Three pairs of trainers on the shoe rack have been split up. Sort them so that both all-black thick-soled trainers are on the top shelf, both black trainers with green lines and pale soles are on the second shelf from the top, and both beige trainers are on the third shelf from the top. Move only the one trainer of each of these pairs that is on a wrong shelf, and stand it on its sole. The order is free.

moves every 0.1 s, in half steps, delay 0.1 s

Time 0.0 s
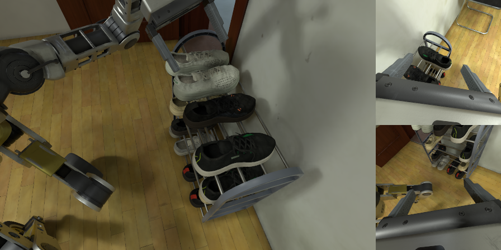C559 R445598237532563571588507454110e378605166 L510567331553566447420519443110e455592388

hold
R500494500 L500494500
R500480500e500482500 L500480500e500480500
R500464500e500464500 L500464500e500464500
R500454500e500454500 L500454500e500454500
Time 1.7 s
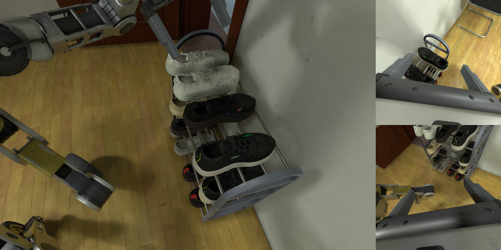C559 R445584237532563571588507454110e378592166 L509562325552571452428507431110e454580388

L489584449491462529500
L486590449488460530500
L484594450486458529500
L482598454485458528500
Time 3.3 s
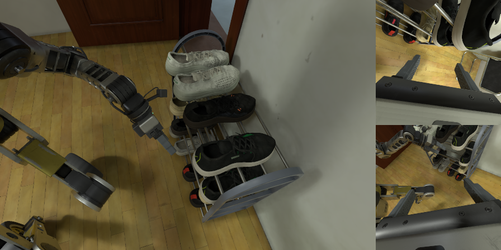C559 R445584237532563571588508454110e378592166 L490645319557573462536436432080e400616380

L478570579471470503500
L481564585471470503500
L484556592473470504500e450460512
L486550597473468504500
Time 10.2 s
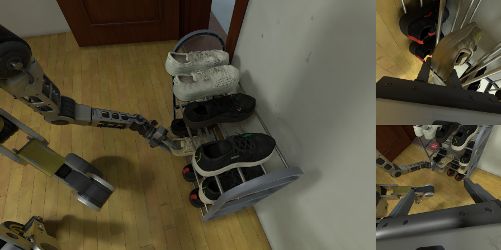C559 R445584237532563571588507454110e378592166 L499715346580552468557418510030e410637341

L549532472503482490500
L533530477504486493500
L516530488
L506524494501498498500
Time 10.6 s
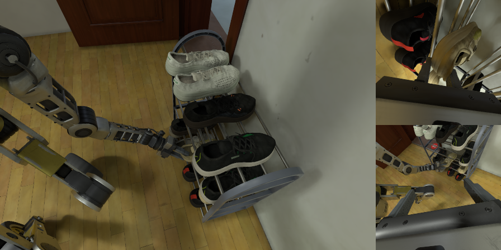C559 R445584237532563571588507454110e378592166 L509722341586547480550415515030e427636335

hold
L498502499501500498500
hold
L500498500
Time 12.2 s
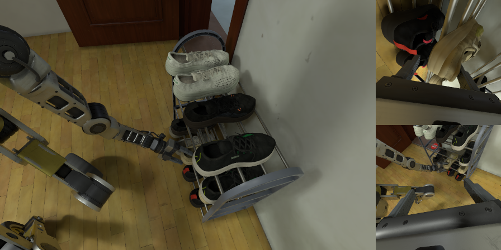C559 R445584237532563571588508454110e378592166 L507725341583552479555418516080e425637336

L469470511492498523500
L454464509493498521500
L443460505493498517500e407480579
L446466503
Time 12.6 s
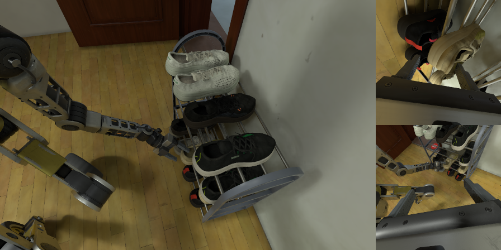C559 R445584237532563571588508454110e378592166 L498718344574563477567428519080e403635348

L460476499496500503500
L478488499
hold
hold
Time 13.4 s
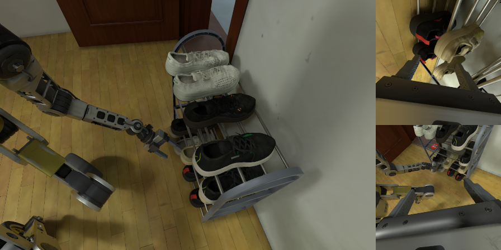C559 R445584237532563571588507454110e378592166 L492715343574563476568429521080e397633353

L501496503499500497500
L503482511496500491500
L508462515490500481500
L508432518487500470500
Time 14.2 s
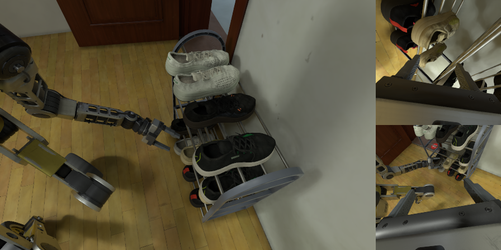C559 R445585237532563571588507454110e378592166 L493693346588542476548418531080e383629352

L494416469504474505509e487440607
L490420460505476507500e515448594
L487420452506478510500
L488418446509486509500
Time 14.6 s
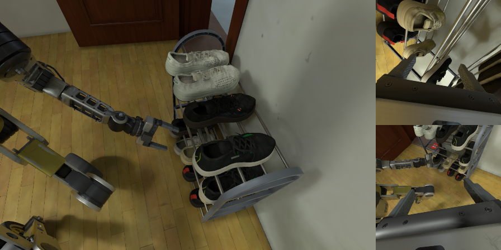C559 R445584237532563571588507454110e378592166 L491674339588547494545419536096e384618372

L490416442510494507500
L495416438509498505500
L501418435510502503500
L507420433509504505500
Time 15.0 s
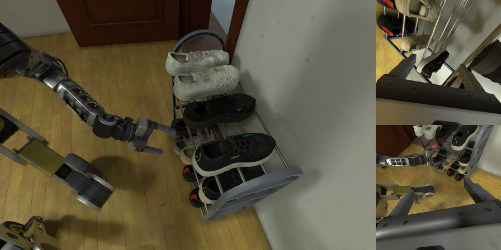C559 R445584237532563571588507454110e378592166 L489656326586551501548419533096e391620373

L511422433508504507500
L520424434508504511500
L529428434508504515500
L542438443508504518500
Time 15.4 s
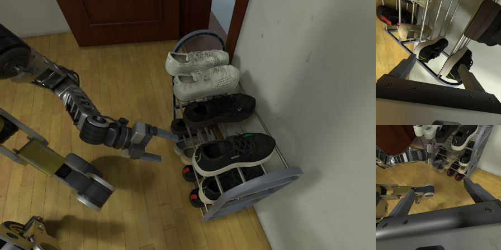C559 R445584237532563571588507454110e378592166 L493639311582557502555420526096e408631362

L554448454507504520500
L551464469507504517500
L541478483505502512500
L526490494502502505500
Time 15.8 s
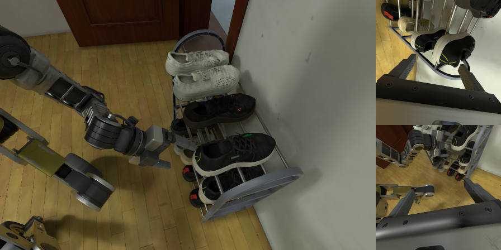C559 R445584237532563571588507454110e378592166 L504629302573568503566428519096e429634348

hold
L502500501500500500500
hold
hold
L511508501
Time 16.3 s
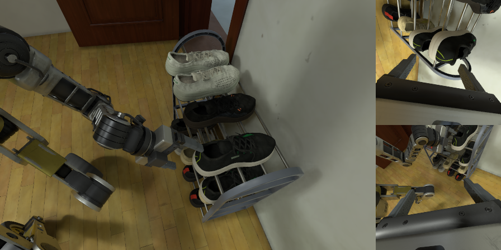C559 R445584237532563571588507454110e378592166 L505628302573568503567428519096e431634347

L525518504
L536524508
L539528508500502500500
L538532505
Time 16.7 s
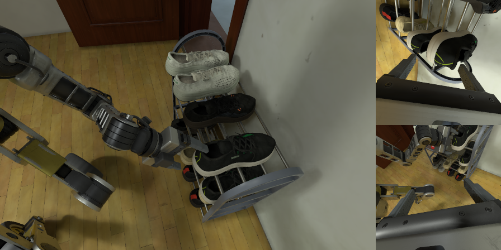C559 R445584237532563571588507454110e378592166 L511632303573569503567428519096e432633348

L534532500
L530530500
L523526499
L515516501
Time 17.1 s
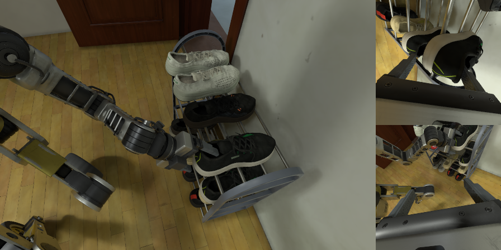C559 R445584237532563571588507454110e378592166 L518639303573569502567428519096e433633348

hold
hold
L500500500500500500460
hold
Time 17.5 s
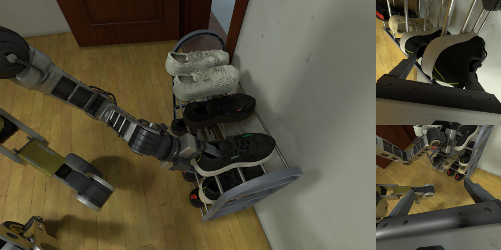C559 R445584237532563571588507454110e378592166 L519641303573568502567428519095e433633349

hold
hold
L498500499500500500490
L501496498501500494490
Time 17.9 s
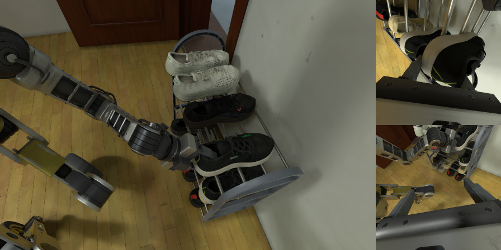C559 R445584237532563571588507454110e378592166 L519641303573569502567428519064e433632348

L503490499504500484490
L504480500507500479490
L504474502508500477500
L502470501505500478500
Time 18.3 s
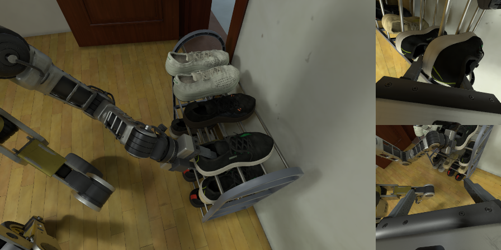C559 R445584237532563571588508454110e378592166 L520638303581559505557420516061e431633350

L502470501504500480490
L502480501
L500492500503500495500
hold
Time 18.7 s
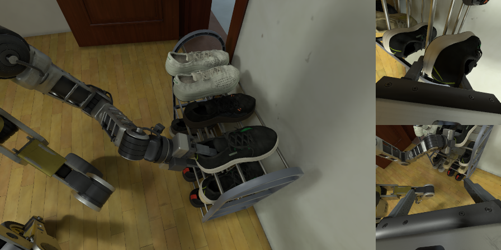C559 R445584237532563571588507454110e378592166 L520634303585552506551415514059e430633351

L500498500499500497490
L500498500499500497500
L500498500
hold
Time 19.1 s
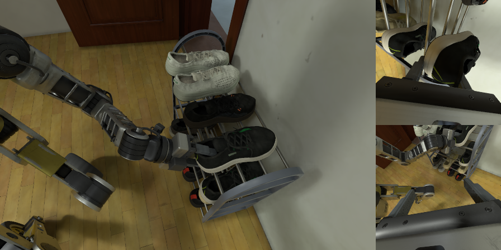C559 R445584237532563571588507454110e378592166 L520634303586551506550414514057e430633351

L490500501501506498490
L476500503501512498500
L455500507500518496500
L437502507501526494500
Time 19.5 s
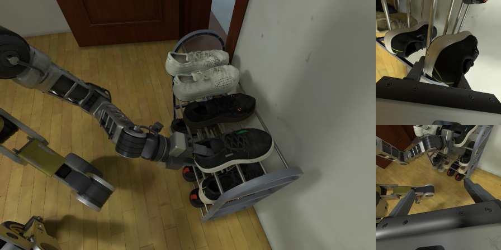C559 R445584237532563571588508454110e378592166 L515634304586550499550414510054e425631357

L425504507502532492490
L421508507500534491500
L417512507499534490500
L415516506499534488500
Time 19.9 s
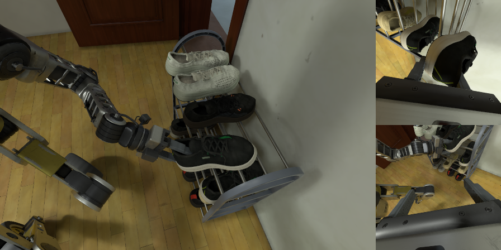C559 R445584237532563571588508454110e378592166 L498636306586545477546411498052e409621377

L413522505499534488490
L407530504500532491500
L403538507501528498500
L406544510503522506500
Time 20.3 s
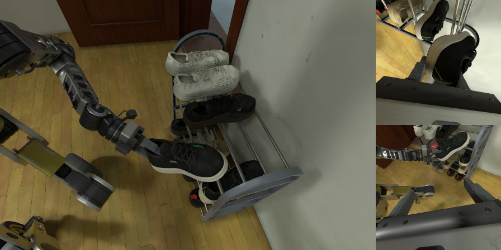C559 R445584237532563571588508454110e378592166 L480641307581541459540409488050e390606386

L430556524505508516490
L465566540505492523500
L503564554506478522500
L532552563503470515500
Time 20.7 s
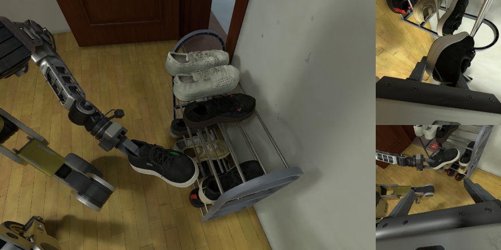C559 R445584237532563571588508454110e378592166 L468656315574555462554417485048e385600388

L559544559502468508500
L577544546501466503490
L589542533499468497500
L593540521499470493500
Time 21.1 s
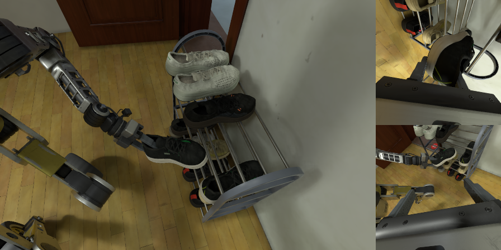C559 R445584237532563571588507454110e378592166 L484666325578559481560420499046e391611383

L593536514500472491500
L587532508501476489500
L579530506501480489500
L571530504501482489500
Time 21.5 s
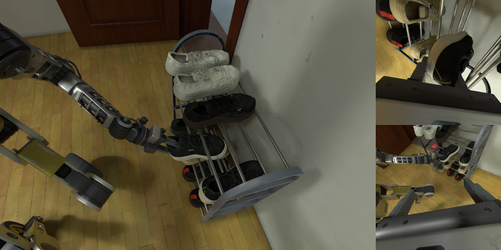C559 R445584237532563571588507454110e378592166 L501673328583555495555417508046e400625369

L555530503503486490490
L538528502502490492500
L522526501500494496500
L509524500
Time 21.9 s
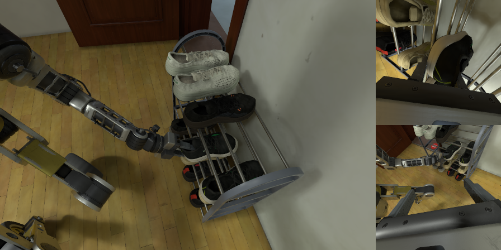C559 R445584237532563571588507454110e378592166 L512681329586551504550414513045e404632359

L501516498
hold
hold
hold
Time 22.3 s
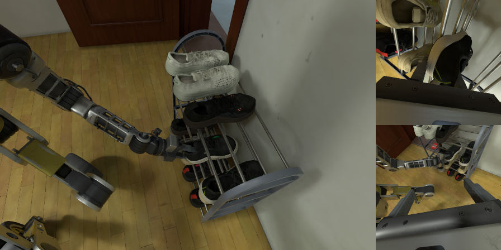C559 R445584237532563571588507454110e378592166 L512683329586551504550415513044e404632357

hold
hold
L502496501
hold
L500496500
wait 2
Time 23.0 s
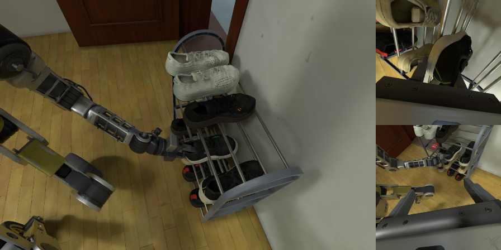C559 R445584237532563571588508454110e378592166 L513683329586551504550414513044e404632358

L500498500500500500510
L500498500500500500503
L500500500501500498506
hold
L499502502500500500514
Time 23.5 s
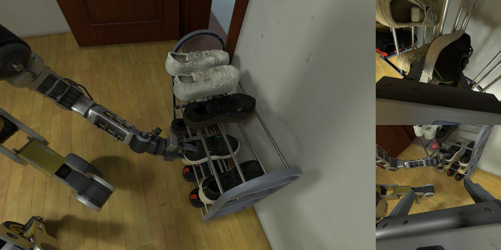C559 R445584237532563571588507454110e378592166 L512683329586551504550415513059e404632358

hold
L497500501500500500525
L495494502499498506500
L488482501497498514500
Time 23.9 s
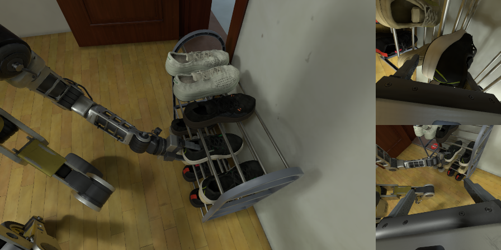C559 R445584237532563571588507454110e378592166 L512683329585552504551415513096e405632359

L475472500495500522500
L461464497494502524500
L446460495493502521500
L439462494496500516500
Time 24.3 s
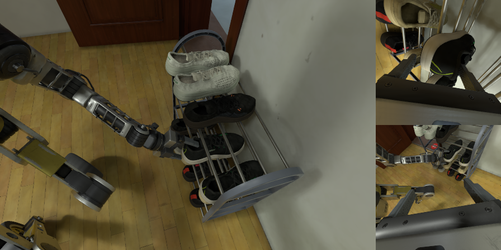C559 R445584237532563571588507454110e378592166 L506676328576565502563425516096e405626370

L450470496
L468482496
L485494499
hold
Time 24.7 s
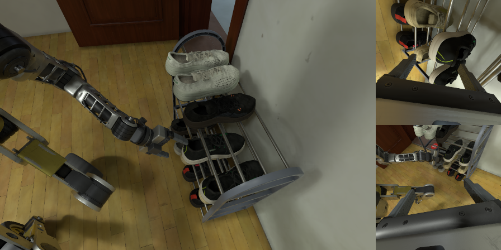C559 R445584237532563571588508454110e378592166 L496670328573568501567428517096e401623372

hold
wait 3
L500502500
hold
hold
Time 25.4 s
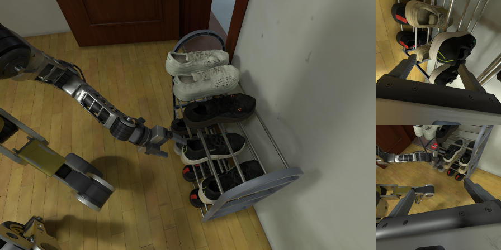C559 R445584237532563571588507454110e378592166 L496671328573568501567428518096e400623372

L501496510504496505500
L499492522510490510500
L495490534519482515500
L491496543528474515512
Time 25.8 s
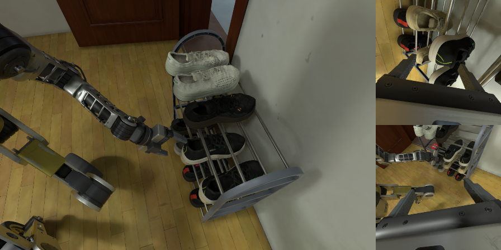C559 R445584237532563571588507454110e378592166 L496669332568573512571431517096e403624371

L481518551533472506500
L472542555533472498500
L471564553526480489500e475510479
L478578549518490483500e476502489
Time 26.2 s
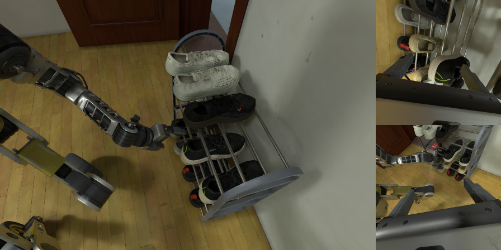C559 R445584237532563571588507454110e378592166 L491675342562568538568429515108e401628365

L482586550511498483500e481498494
L487586550506502485500e489498499
L488584555501506485500
L488578560496510486500
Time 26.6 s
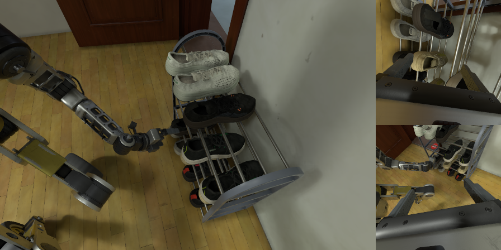C559 R445584237532563571588507454110e378592166 L488696355571555544557419509108e398628365

L486570568491514488500
L484560576486514492500
L485546578483514498500
L489532576481512501500
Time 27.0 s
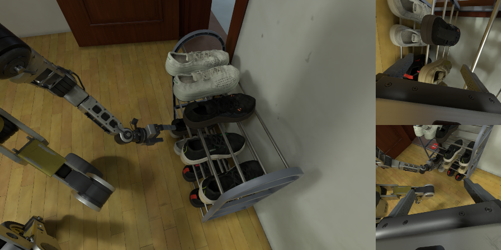C559 R445584237532563571588507454110e378592166 L485708368578553533553416511108e399624371

L490518561485508503500
L494508540489506503500
L498504520
hold
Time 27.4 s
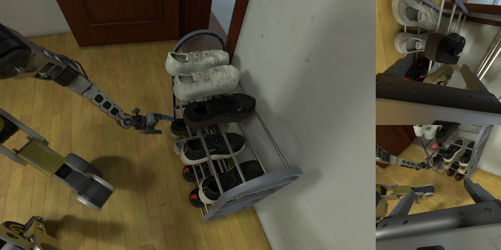C559 R445584237532563571588507454110e378592166 L483712380579557522555418515108e401620377

hold
hold
hold
L518506505
L534514509
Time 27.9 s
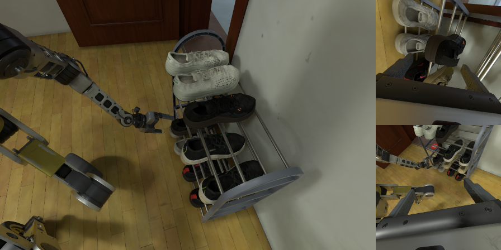C559 R445584237532563571588507454110e378592166 L485713380579557522555418515108e403621376

L543520512
L545524513
L543526512
L535528510
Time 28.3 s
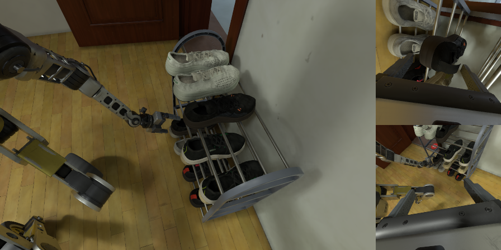C559 R445584237532563571588507454110e378592166 L493717383579557522555418515108e413625372

L529526509
L525522509
L515512506
hold
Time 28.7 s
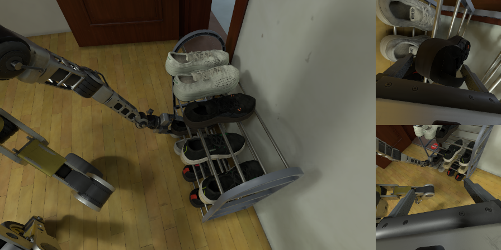C559 R445584237532563571588507454110e378592166 L499722385579557522555418515108e422627367

hold
L500500500500500500468
hold
hold
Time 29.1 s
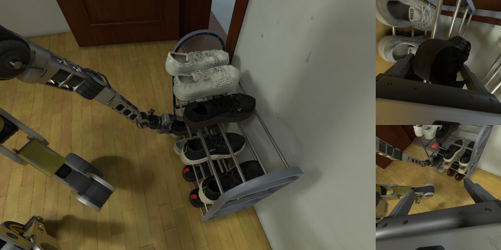C559 R445584237532563571588507454110e378592166 L500721385580556522554417515095e422627367

hold
L496506498498500504490
L498500499499500497490
L500490500503500490490
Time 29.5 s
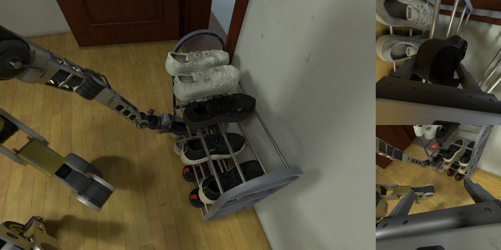C559 R445584237532563571588508454110e378592166 L499721384581554522552416515086e422627366

L504476502505500482490
L505466503505500478490
L504464502506500481490
L503466499505500482490
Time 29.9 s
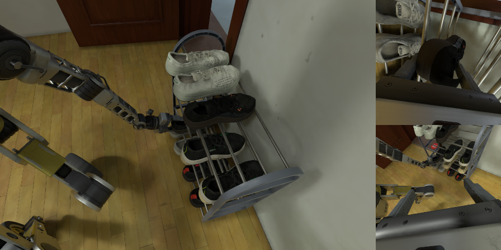C559 R445584237532563571588507454110e378592166 L500715385587542524540409511082e420628366

L502480501504500488490
L500492500502500496490
L500496500501500498490
hold
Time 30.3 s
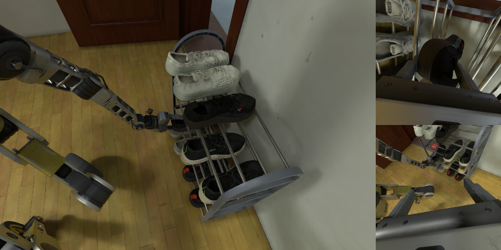C559 R445584237532563571588507454110e378592166 L500713385589538525537408510078e419627367

L500498500500500496490
L500498500500500496490
L501498498501500498490
hold
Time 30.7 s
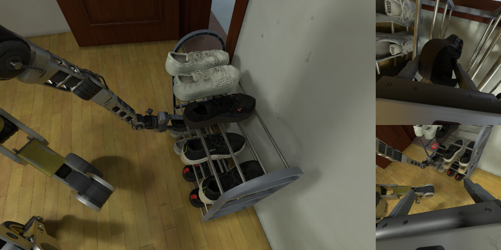C559 R445584237532563571588507454110e378592166 L500713385589538525536407510075e420628367

hold
L499496502502500496490
hold
L492496498500504500500
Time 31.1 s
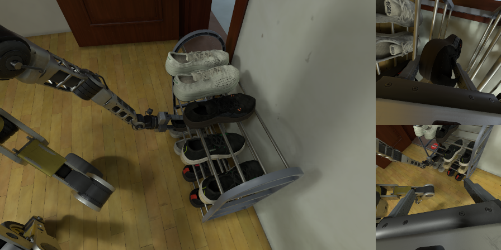C559 R445584237532563571588507454110e378592166 L500713385589537525536407510072e420628367

L476496498499510502490
L454490500500516504500
L436486497500524509500
L420478493499530511500
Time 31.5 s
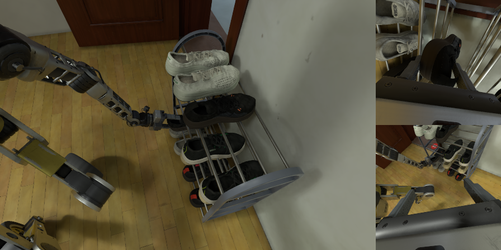C559 R445584237532563571588507454110e378592166 L491712384589543514542410506069e413622375

L411470488500532509490
L408460484500532509500
L409450475501534507500
L416444461500534504500
